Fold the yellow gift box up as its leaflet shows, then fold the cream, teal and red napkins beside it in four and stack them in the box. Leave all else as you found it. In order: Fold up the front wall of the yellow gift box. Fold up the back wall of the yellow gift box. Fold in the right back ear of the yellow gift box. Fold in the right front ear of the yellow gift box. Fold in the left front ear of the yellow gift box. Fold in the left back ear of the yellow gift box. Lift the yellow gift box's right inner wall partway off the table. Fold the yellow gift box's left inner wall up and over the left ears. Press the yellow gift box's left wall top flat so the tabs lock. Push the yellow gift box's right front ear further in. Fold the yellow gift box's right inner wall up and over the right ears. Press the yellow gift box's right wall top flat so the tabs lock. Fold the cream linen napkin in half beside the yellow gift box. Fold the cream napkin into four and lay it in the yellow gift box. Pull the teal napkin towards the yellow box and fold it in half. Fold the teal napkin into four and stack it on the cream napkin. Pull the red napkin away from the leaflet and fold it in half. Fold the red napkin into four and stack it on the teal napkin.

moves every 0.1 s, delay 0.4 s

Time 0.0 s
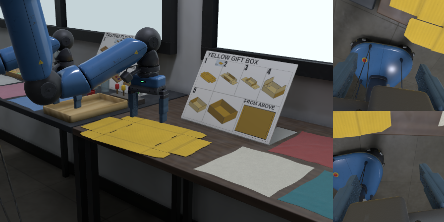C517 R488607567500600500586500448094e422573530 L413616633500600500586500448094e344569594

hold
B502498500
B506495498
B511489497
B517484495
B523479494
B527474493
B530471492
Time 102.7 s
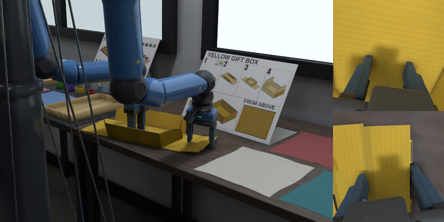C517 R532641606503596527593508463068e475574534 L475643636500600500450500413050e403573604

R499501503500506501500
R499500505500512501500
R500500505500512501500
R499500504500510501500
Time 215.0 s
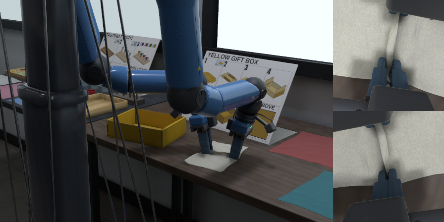C517 R556642577481598509544500590004e514574514 L537642587519598490455500411011e447572582

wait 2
R500499500 L499499500
R500495500 L499496500
R500490500 L500491500
R500485499 L499485500
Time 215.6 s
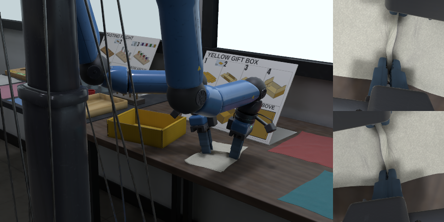C517 R556642578481598510544500590002e514574513 L537642587519598490455500411009e447572582

R500481499500500499500 L499481500501500500500
R500478500501500499500 L499479500502500500500
R499477500503500499500 L499477500503500499500
R500478499504500499500 L500477500503499498500
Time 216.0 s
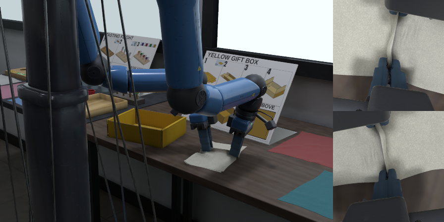C517 R556640578481598510544500590002e514574513 L537640587519598490455500411008e447573582

R500486499502500499500 L500486500502499499500
L500496501501500500500
R500500501
hold
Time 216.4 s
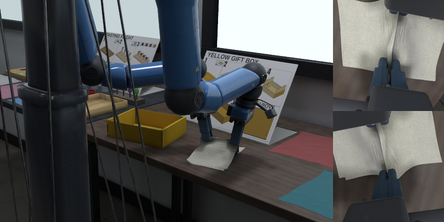C517 R556630577483598513544496590002e512574512 L536630587521598494455504411008e445573582

L500500500
hold
R500494499501500500500 L500493500501500500500
R500483499502500499500 L500483500
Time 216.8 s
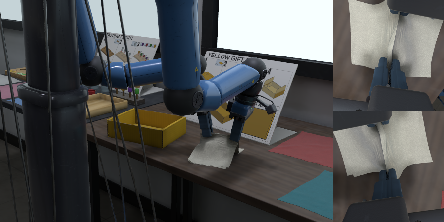C517 R556627577483598514544495590002e512574511 L536627587521598495455505411008e444573581

R500476500502500499500 L499476500502500499500
R500474500503500498500 L499474500504500498500
R500474500504500498500 L500475500504500498500
R500475500504500498500 L500476500504500498500
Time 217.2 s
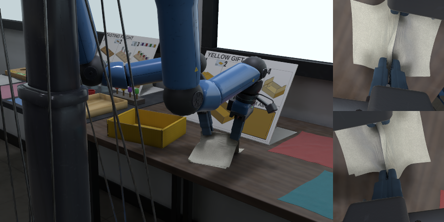C517 R556625577484598514544494589002e512574511 L537625588521598496455506411008e445573581

R500476500503500498500 L500476500504500499500
R500477500503500499500 L499477500503500499500
R500483500 L500483500
L500492500
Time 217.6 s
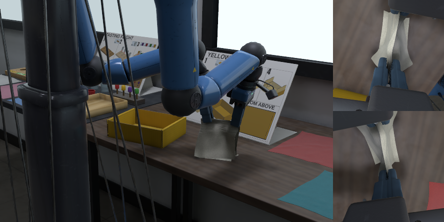C517 R556614577487597520544488589002e510574509 L537614588524597500455512411008e444573581

hold
hold
hold
hold
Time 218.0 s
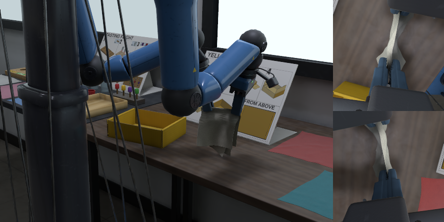C517 R556605577488597523544485589002e511574509 L536605587526597504456515412008e445573580

hold
hold
hold
hold
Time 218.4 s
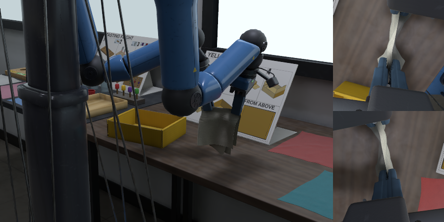C517 R556606577488597523544485589002e511574510 L536605588526597504456515412008e445573580

hold
hold
hold
hold
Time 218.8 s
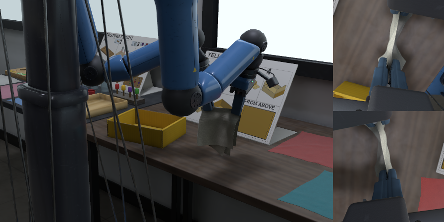C517 R556606577488597523544485589002e511574510 L536605588526597504456515412008e445573580

hold
hold
hold
hold
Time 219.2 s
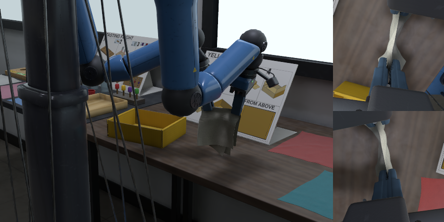C517 R556606577488597523544485589002e511574510 L536605587526597504456515412008e445573580

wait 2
R500500500502500502500 L500496500
R499500501503499505500 L500491500
R498501501503499507500 L500489500
R499502501503499507500 L500490500
R499502500504499507500 L499490500
R498501500503499506510 L499491500
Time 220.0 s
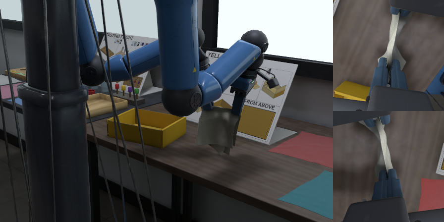C517 R556606578485596524544484588002e511574509 L536604588526597504456515412008e445573580

R499501500502499503508 L499494500
L499497501
hold
hold
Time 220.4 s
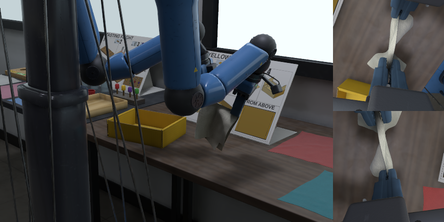C517 R555606578474592529544484588002e512574510 L537600587526597504455515412008e447573581

hold
hold
hold
hold
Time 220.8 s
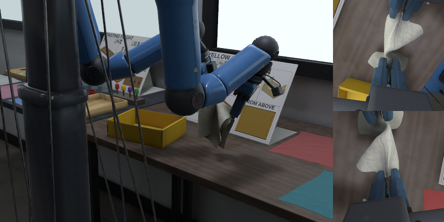C517 R555607578473591530544484588010e513574510 L536599588526597504456515412008e447572581

hold
hold
hold
hold
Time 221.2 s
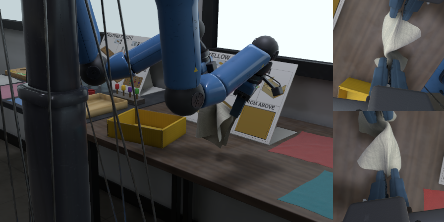C517 R555607578473591530544484588010e512574510 L536599588526597504456515412008e447572581

hold
hold
hold
hold
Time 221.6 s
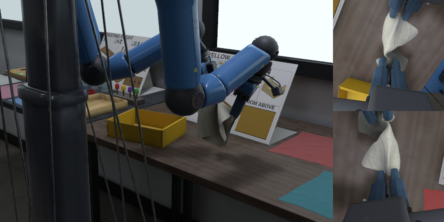C517 R555607578473591530544484588010e512574510 L536599588526597504456515412008e447572581

hold
hold
hold
hold
hold
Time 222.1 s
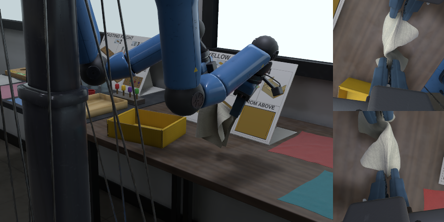C517 R555607578473591530544484588010e512574510 L536599588526597504456515412008e447572581

hold
hold
hold
hold
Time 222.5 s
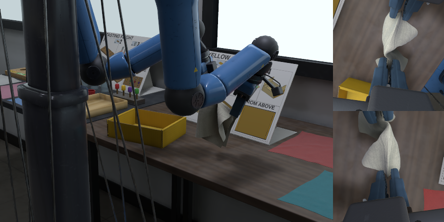C517 R555607578473591530544484588010e512574510 L536599588526597504456515412008e447572581

hold
hold
hold
hold
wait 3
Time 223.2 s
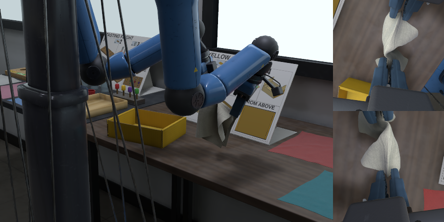C517 R555607578473591530544484588010e512574510 L536599588526597504456515412008e447572581

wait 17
R500499500500500500509
hold
hold
hold
R500500500500500500509
hold
hold
hold
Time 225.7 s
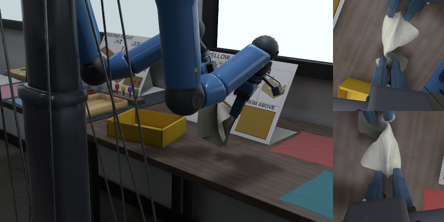C517 R555606578473591530544484588019e512574510 L536599588526597504456515412008e447572581

hold
hold
hold
hold
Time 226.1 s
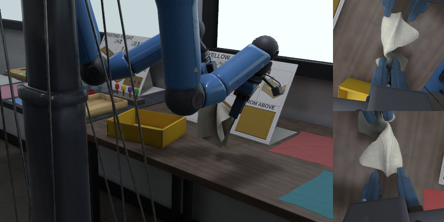C517 R555606578473591530544484588028e513574510 L536599588526597504456515412008e447572581

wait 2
R499500501500500500514
R498499501499500500528
R497499501
R498499502500500500540
R498499502500500500540
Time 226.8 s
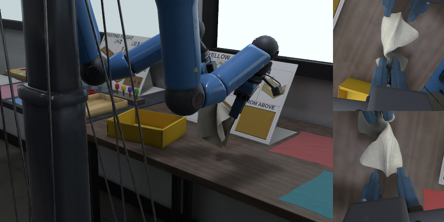C517 R555606578473591530544484588028e513574510 L536599588526597504456515412008e447572581

R498499502500500500531
R497502502
R497505502
R497507502
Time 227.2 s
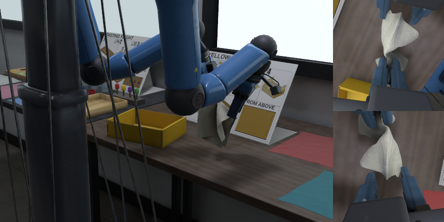C517 R554606579473592529544485589039e513574511 L536599588526597504456515412008e447572581

R498507502
R498507502
R497507502
R498504502
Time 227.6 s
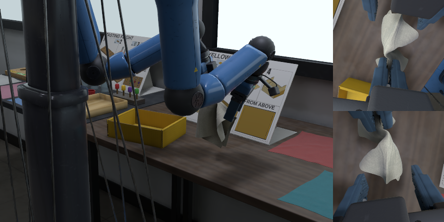C517 R553608580473592529544485589070e512574510 L536599588526597504456515412008e447572581

hold
R500500500
R500500499500500500488
hold
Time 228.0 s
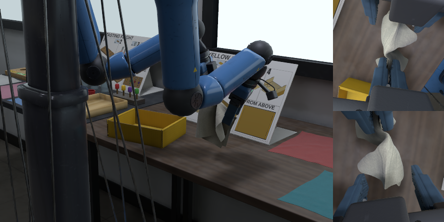C517 R552611581473592529544485589070e511574510 L536599588526597504456515412008e447572581

hold
hold
R500500500500500500488
hold
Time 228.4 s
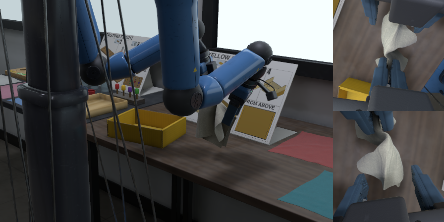C517 R552611581473592529544485589068e511574510 L536599588526597504456515412008e447572581

R500500500500500500490
R500500501500500500490
R500500501500500500497
hold
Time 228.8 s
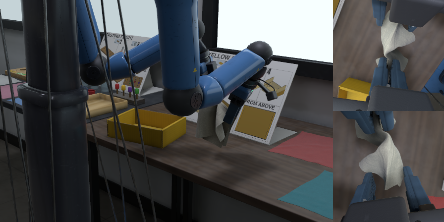C517 R552611581473592529544485589046e511574510 L536599588526597504456515412008e447572581

R499500499500500500490
hold
R500500500500500500497
hold
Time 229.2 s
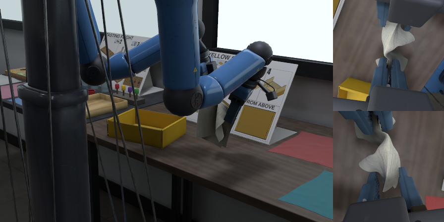C517 R552611581473592529544485589033e511574510 L536599588526597504456515412008e447572581

hold
R500499500500500500490
hold
hold
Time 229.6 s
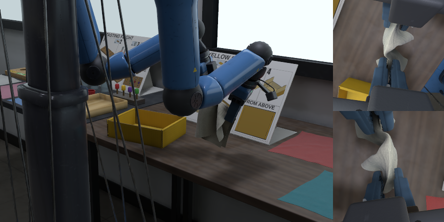C517 R552611581473592529544485589020e511574510 L536599588526597504456515412008e447572581

hold
hold
hold
hold
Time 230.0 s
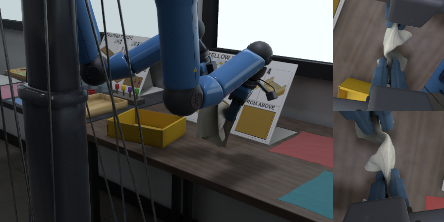C517 R552611581473592529544485589010e511574510 L536599588526597504456515412008e447572581

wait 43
R500500500500500500495
R500500500500500500495
R499500500500500500495
hold
R500500500
hold
hold
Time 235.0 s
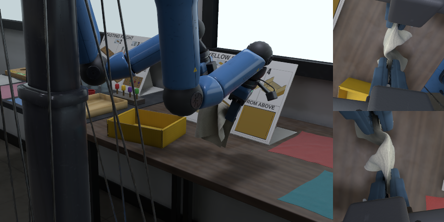C517 R552611581473592529544485589009e511574510 L536599588526597504456515412008e447572581

hold
hold
hold
hold
